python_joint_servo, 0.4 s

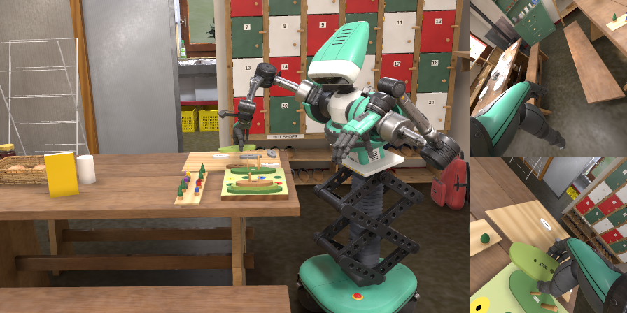R joints 135 38 -122 109 95 -106 155, 483 -226 133, -1 0 -100, -6 -100 0, 54, tips 15 12 124, 21 81 126, 4 81 125, -12 80 122, -28 77 110. L joints -26 71 85 105 88 -98 -4, 374 541 287, -1 0 -100, -100 0 1, 96, tips 15 12 123, 21 -106 124, 4 -106 125, -13 -107 122, -28 -104 102. Torso joints 153. Base. Camera 1079 1706 693, -27 -92 -29, -96 29 -3
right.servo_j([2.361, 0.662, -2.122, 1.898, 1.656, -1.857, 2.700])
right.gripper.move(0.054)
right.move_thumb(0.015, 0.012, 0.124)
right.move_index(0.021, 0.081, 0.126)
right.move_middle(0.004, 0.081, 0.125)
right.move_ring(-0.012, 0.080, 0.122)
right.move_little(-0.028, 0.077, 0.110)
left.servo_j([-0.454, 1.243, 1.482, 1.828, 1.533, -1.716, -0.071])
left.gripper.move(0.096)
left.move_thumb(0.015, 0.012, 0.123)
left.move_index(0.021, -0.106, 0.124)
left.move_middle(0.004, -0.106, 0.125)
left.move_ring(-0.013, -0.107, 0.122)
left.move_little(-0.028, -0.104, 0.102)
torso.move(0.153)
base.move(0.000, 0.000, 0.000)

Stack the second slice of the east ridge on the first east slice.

right.servo_j([2.362, 0.661, -2.122, 1.901, 1.654, -1.857, 2.704])
right.gripper.move(0.039)
right.move_thumb(0.016, 0.039, 0.119)
right.move_index(0.021, 0.067, 0.124)
right.move_middle(0.004, 0.073, 0.124)
right.move_ring(-0.012, 0.076, 0.121)
right.move_little(-0.027, 0.077, 0.110)
left.servo_j([-0.454, 1.244, 1.481, 1.827, 1.533, -1.715, -0.071])
base.move(0.003, 0.064, -0.095)
